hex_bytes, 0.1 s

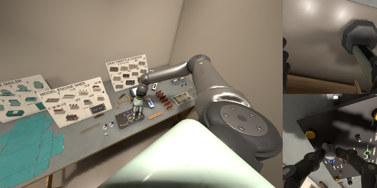R -58 678 422, -29 95 -12, 24 -5 -97, 11, tips 0 -15 144, 23 81 144, 0 14 146, -23 88 141. L -547 360 -134, 0 100 0, 82 0 57, 126, tips 0 76 145, 23 -74 147, 0 -74 147, -23 -74 147. Base. Head -34 49. Camera 744, 0 75 66, 100 0 0

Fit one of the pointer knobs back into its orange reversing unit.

804801812800800800FFF800800800800800800800800800800800800800800800800800800000800800800800800800800800800800800800800800800800800
